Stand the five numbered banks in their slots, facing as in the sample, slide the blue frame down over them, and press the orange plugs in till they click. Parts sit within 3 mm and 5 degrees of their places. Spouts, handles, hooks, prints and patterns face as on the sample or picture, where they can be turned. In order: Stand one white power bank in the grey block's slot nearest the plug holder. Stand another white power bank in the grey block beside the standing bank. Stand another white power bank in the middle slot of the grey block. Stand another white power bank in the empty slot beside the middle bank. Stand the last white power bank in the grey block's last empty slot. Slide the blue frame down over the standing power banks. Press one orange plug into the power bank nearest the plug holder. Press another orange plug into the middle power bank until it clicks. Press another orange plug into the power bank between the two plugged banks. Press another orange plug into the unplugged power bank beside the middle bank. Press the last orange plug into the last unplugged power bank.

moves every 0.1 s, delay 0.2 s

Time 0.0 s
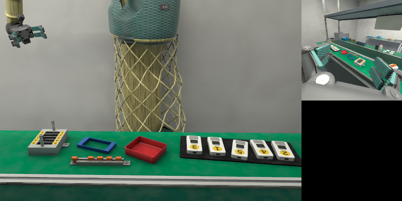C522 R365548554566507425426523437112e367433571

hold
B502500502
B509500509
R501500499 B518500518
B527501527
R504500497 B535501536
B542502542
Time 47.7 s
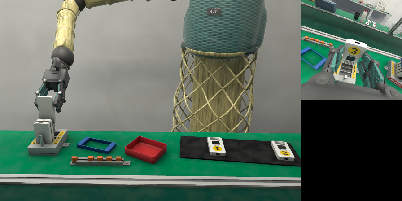C522 R413592463501550414400500499050e399512622

hold
hold
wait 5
R502498499
hold
R501499500
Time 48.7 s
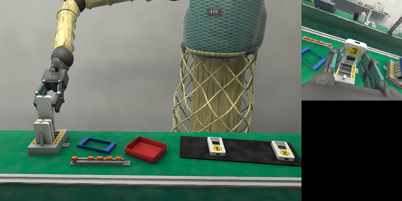C522 R413592463500550413400500500050e400513622

hold
R500500500
R501507497
R501516495500499500500
R501524495
R500529497499500499500
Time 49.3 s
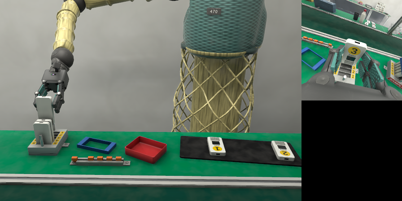C522 R413594462501550413400500499050e400515620

R500525498
R500519500
R502515500
R502514499
R501507500
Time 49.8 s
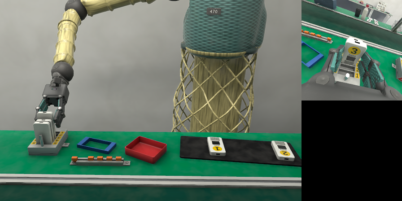C522 R413608461501549413400501499050e402525618

R501501500500500500500
hold
hold
R501499500500500500513
hold
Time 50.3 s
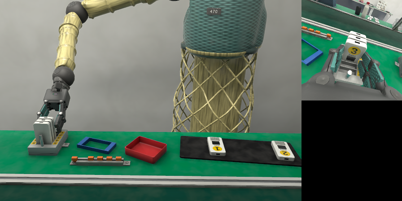C522 R413611461501550413400501499050e402527618

hold
hold
hold
hold
hold
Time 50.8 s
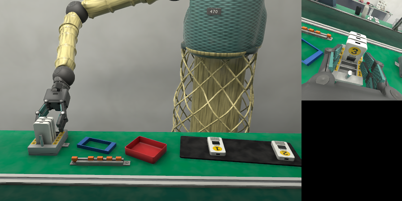C522 R413611461501550413400501499063e402527618

R501494505
R501488511
R502483516
R507480517502500500500
R519480512505500499500e496478508
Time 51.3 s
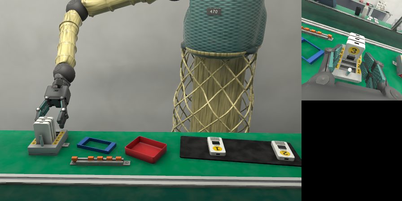C522 R414605466501550413400501499063e402523622

R533483506507500499500e497485500
R544487500510500499500e496489490
R552489495512500498500e496495480
R556493492513500498500e498506473
R556494490513500498497
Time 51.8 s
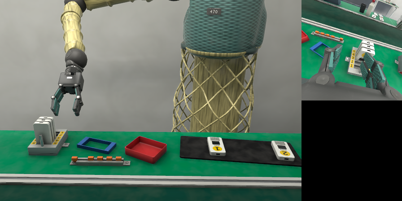C522 R435597467502564423400503500063e400515620

R556495489513500498500
R556496489513500499500
R557498489513500499500e504518453
R556498489513501498500
R556500489513501498500
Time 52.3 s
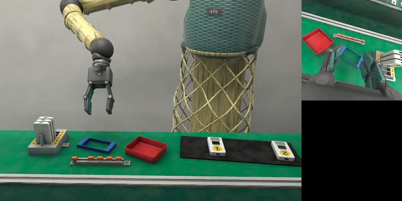C522 R465595462503580441400505502060e400522599

R556500489513501499500
R556500490513501499500e515515442
R556501490513501498500e519516442
R556501489513501498500e523515441
R555501489513500499500e526513441
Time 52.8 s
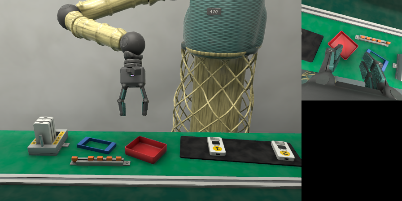C522 R493595457504591460400507505060e407531567

R556502490513500499500e530511441
R555502490512501499500e534511443
R555501490512501499500e536510446
R556502490513501499500e540510447
R555503490513501499500e542509450
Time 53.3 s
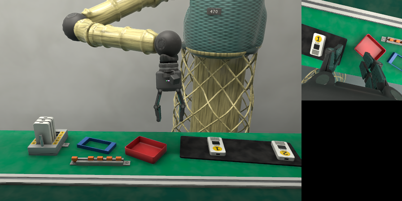C522 R523596452505598483401507508060e425537536

R555503490512501499500e545509453
R555503490512501499500e547510457
R555503490512501499500e549509460
R555504491512501499500e551507462
R555505491512501499500e553508466
